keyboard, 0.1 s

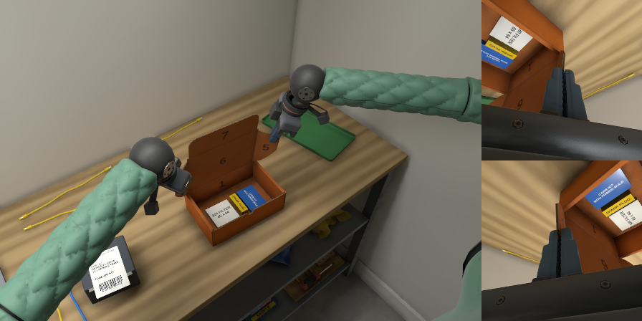R 96 731 800, -32 94 12, -2 12 -99, 2. L -157 740 627, 6 90 43, -91 -12 39, 2. Base. Camera 920, 1 72 70, 100 -1 0

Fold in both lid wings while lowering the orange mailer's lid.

R> d1 f1 s5 e4 j1 x2 L> d5 f2 s2 i1 q4 x2
